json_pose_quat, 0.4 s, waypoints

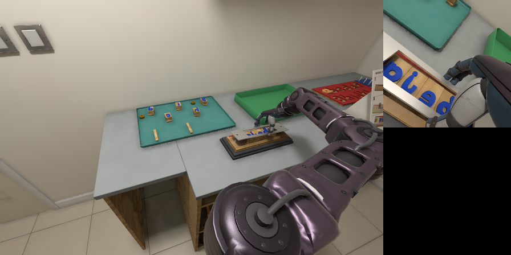R 94 -686 68, 0 21 -98, 76 -63 -14, 59, tips 13 4 104, 20 76 105, 6 75 105, -8 36 47, -18 35 43. Base. Head -59 40. Camera 92 -77 522, 40 -65 -65, -86 -52 0
{"arm": {"position": [0.094, -0.686, 0.068], "rotation": [0.097, -0.902, -0.417, -0.042], "gripper": 0.059, "thumb": [0.013, 0.004, 0.104], "index": [0.020, 0.076, 0.105], "middle": [0.006, 0.075, 0.105], "ring": [-0.008, 0.036, 0.047], "little": [-0.018, 0.035, 0.043]}, "base": [0.000, 0.000, 0.000], "head": [-1.028, 0.700]}

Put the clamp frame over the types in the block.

{"arm": {"position": [0.097, -0.683, 0.067], "rotation": [0.095, -0.903, -0.417, -0.036], "gripper": 0.045, "thumb": [0.013, 0.019, 0.104], "index": [0.020, 0.069, 0.106], "middle": [0.006, 0.067, 0.104], "ring": [-0.008, 0.037, 0.047], "little": [-0.018, 0.034, 0.043]}}
